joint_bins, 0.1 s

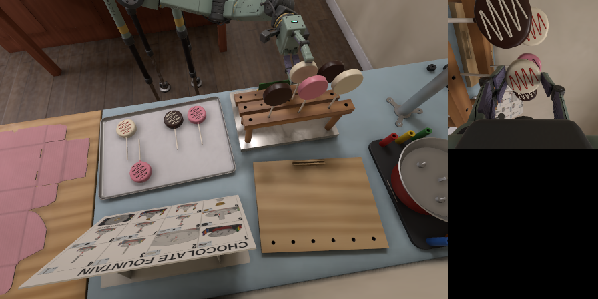R joints -92 66 53 87 -96 -39 -62, 765 491 246, 100 1 -2, 2 5 100, 66. Torso joints 584. Base. Camera 1156 245 694, -40 2 -92, 14 99 -4

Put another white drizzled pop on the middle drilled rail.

127 124 127 130 127 130 127 133 128 128 128 128
